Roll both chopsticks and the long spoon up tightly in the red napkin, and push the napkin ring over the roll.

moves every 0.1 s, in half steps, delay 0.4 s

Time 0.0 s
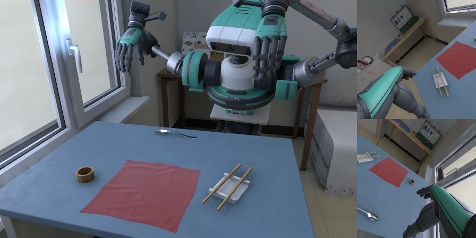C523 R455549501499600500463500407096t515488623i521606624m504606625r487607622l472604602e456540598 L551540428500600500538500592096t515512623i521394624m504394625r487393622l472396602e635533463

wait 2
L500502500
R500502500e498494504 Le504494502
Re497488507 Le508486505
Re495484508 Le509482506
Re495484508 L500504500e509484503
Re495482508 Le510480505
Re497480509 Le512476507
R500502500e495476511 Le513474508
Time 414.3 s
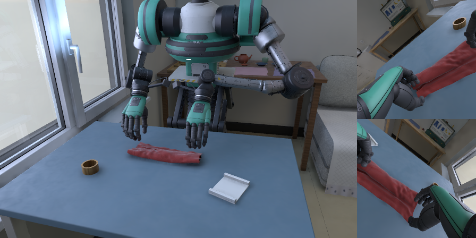C523 R461608472504600501470502405042t515518625i521576625m504575625r488575621l472576609e443582574 L507608454496600502530499595031t515476625i521430625m504430626r488430622l472427609e602566483

R500514500t500507498i500496499m500498499 L501514502t500498500i500501500m500501500r500504500l500504500
Rt500502500i500498500m500498500 Lt500495499i500503499m500503499r500506500l500506500
Rt500504499m500498500 Lt500499500i500502500m500502500r500501500l500501500
Rt501506499i500497500m500498500 Li500500501r500501500l500501500
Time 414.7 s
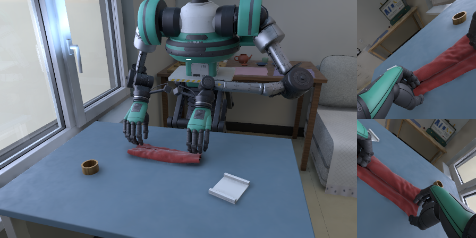C523 R461614472504600501470502405030t515524625i521569625m504569625r488569621l472570609e444582576 L507613454497600502530499595025t516473624i521433625m504432625r488433622l473431609e603567485

Rt500499500i501500500 Li500499501r500497500l500497500
L500500500
R500504500 L500502500
R500506500i500501500m500501500 L500506500
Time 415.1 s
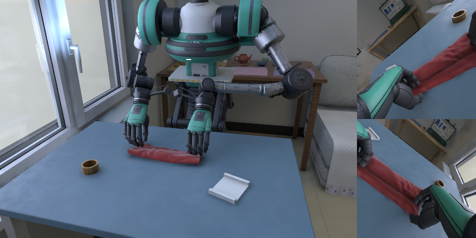C523 R461615472504600501470502405023t515529624i521567625m504567625r488568621l472570609e444582576 L508614454497600502530499595022t515471624i521434625m504434625r488436622l472433609e603567485

R501508502 L500508500
R500508500 L500508500
R500508500 L498506501
R502506499 L498506501
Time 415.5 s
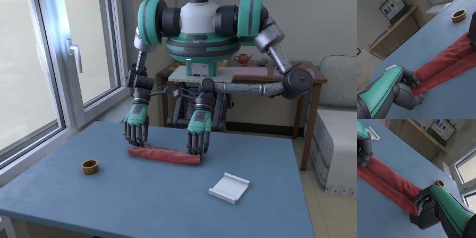C523 R461615472504600501470502405026t515526624i521567625m504567625r488568621l472570609e444582576 L508615454497600502530499595023t515473624i521434626m504434625r488434622l472432609e603568485

R502506499 L500508500
R500508500t500501500i500499500r500497500l500497500
Rt501506499i500497499r500495500l500495500
Rt501508498i500496499m500499500 Li500499500
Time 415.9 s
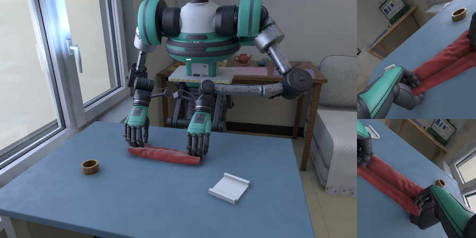C523 R461617472504600501470502405026t515526624i521567625m504567624r488568621l472570609e444582576 L507616454497600502530499595023t515473624i521434626m504435625r488434622l472432609e602568486

hold
Rr500498500 L501508502m499499501
R501506502
Rt500499501i500500501m500501501l500499500
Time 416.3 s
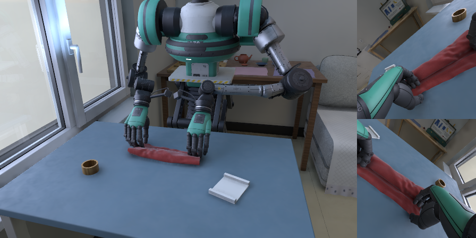C523 R461617472504600500470501405020t516531623i521565624m504567624r488564621l472566609e444582576 L507616454496600501530500595022t515473624i521435625m504435625r488434622l472432609e602568486

Rt499498501 Li501499500m500498501
Rt500501500i500499500m500500501 Lt500496500i500503500m500502501r500505500l500504500
Rt500509498i500495499m500497500r500499500l500498500 Lt500495500i500504500m500504501r500506500l500505500
Rt501516495i499491498m500495500 L503506501i500504500r500506499l500505500
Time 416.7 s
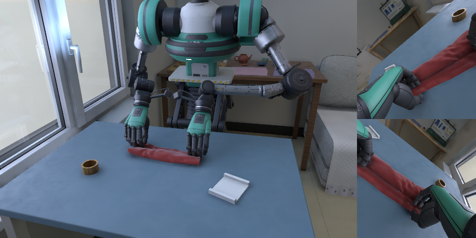C523 R461617472504600500470501405016t516534622i521563624m504566624r488562621l472565609e444582577 L507616454496600501530500595022t515472624i521435625m503435625r488434622l472432609e602568486

Rr500498500 Lt500495500i500505500m500504500r500506499l500506500
Rt501510496i500494498m500496500r500497500l500498500 Lt500495500i500505500m500504500r500506500l500505500
Ri500495498m500497500r500497500l500497500 Lt500495500i500505500m500504501l500506500
Rt501507498i500494498r500497500 L502506499t500494500i500505500m500504501r500505500l500506500
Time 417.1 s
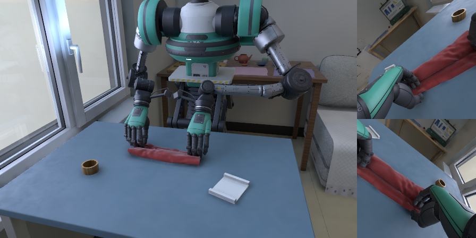C523 R461617472504600500470501405005t516540621i521559624m504563623r488562621l472563609e444582577 L507616454496600501530500595016t515469624i521438625m504439625r488439622l472436609e602568486

R500506500 Lt500493499i500505500m500504500r500506500l500506500
Rt501507497m500499500l501499500 Lt500493499i500505500m500505500l501506500
Rt501508497i500493498m500498500r500498500l501498500 Lt500493499i500506500m500505500r500505500l501506500
R500508500 Li500506499r500504500
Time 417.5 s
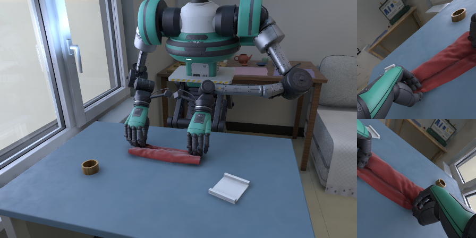C523 R461617472504600500470501405000t516545620i521557623m504558623r488558621l472560609e444582577 L507616454496600502530499595007t515466625i521444625m504444625r488446622l472443609e602568486

Rl500499500 Lt500495500i500506499m500504501
R501506502t501509497i499492498l500499500 Lt500496499i500504499m501500500
Lt501487496i499509497m501503499
Rm500498500r500499500 Lt502478491i498512495m501505497
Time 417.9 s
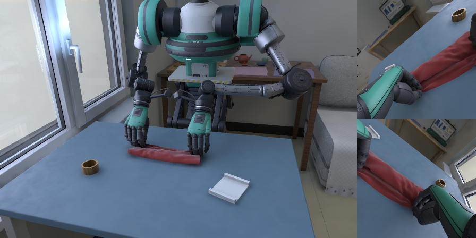C523 R461617472504600500470501405000t516545620i521557624m504557623r488556621l473558609e444582577 L507616454496600502530499595000t515461625i521448626m504449625r488452622l472450610e602568486

Rt501510496i500491497m500497500r500498500l500499500 Lt502475490i498514494m500506497
L500506500
Rl500499500
Rt501511496l500499500
Ri499491497
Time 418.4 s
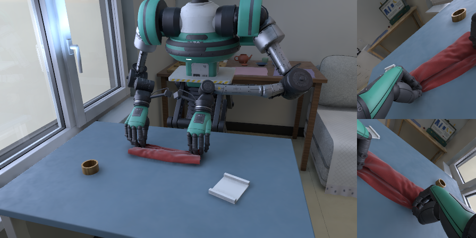C523 R461617472504600500470501405000t516545621i521557624m504556624r488555621l473557609e444582577 L507616454496600502530499595000t515460625i521449626m504451625r488453622l473451609e602568486

Rm500498499r500499500l500499500
Ri499490497m500497499l500499500
Rt501511495
Rl500499500
Rt501512495i499489496r500499500 L502504499
R500506500
R500504500 L502502499
R500502500m501497499
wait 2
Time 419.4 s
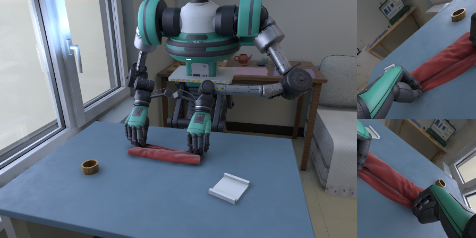C523 R461617472504600500470501405000t516545621i521556625m504555624r488552621l472554609e444582577 L507616454496600502530499595000t514460625i522450626m504451625r488453622l473451609e602568486

R500494500l500499500 L501494497
R499488498 L500484496
R499480496 L498472494
R498476494 L498464494
R496474491 L498460494
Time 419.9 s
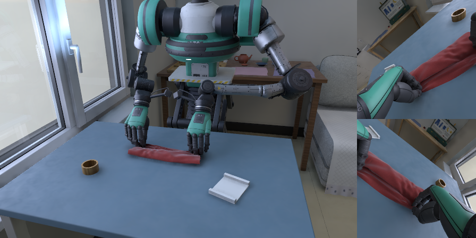C523 R461617472504600501470502405000t516545622i521557625m505555624r488552621l472554609e444582576 L507616454497600502530499595000t514459625i522450626m504450625r488453622l473451609e602568486

R496470489 L498462494
R495468487 L499476496
R495470487
R497482493
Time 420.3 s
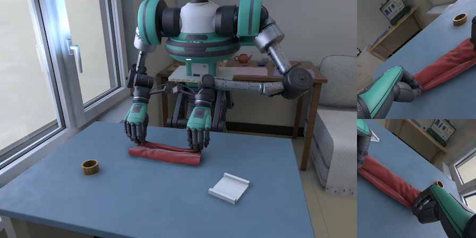C523 R460612470504600501470502405000t516545622i521557625m505555624r488552621l472553609e444582574 L507608453497600502530499595000t514457624i522451625m503450625r488453622l473451609e602567484

R499494498
hold
hold
hold
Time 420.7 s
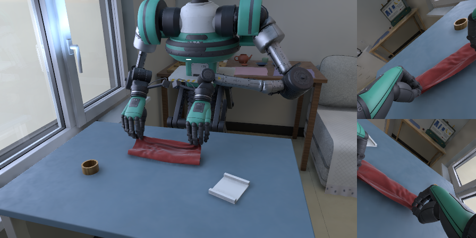C523 R460606468504600501470502405000t516545622i521557625m505555624r488552621l472553609e443583570 L507605453497600502530499595000t514457624i522451625m503450625r488453622l473451609e601566483

hold
hold
hold
hold
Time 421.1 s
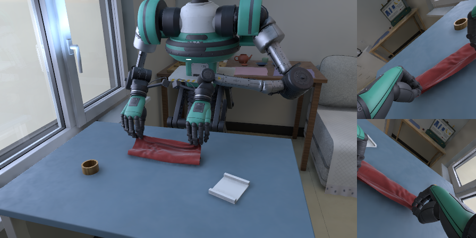C523 R460606468504600501470502405000t516545622i521557625m505555624r488552621l472553609e443583570 L507605453497600502530499595000t514457624i522451625m503450625r488453622l473451609e601566483

hold
hold
hold
R501512502 L501506504
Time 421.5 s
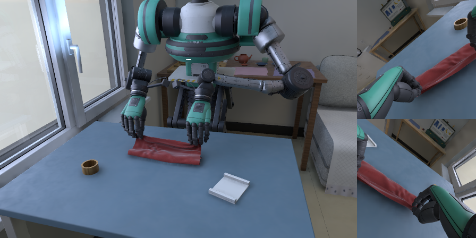C523 R460606468504600501470502405000t516545622i521557625m505555624r488552621l472553609e443583570 L507605453497600502530499595000t514457624i522451625m503450625r488453622l473451609e601566483

R502524506 L503514507
R503528507 L504518511
R503526507 L504516511
R502524506 L504516509
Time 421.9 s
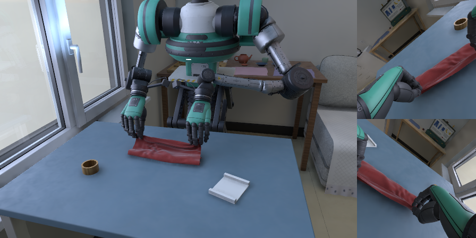C523 R460607468504600501470502405000t516545622i521557625m505555624r488552621l472553609e443583570 L507606453497600502530499595000t514457624i522451625m503450625r488453622l473451609e602567483

R501522504 L504516509
R501518504
R501514504 L501502502
R501508502
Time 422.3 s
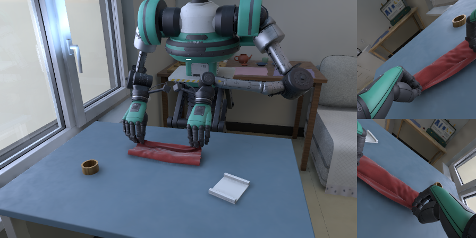C523 R460613470504600501470502405000t516545622i521557625m505555624r488552621l472553609e444582573 L508610455497600502530499595000t514457624i522451625m503450625r488453622l473451609e603567485

hold
hold
R500500500
hold
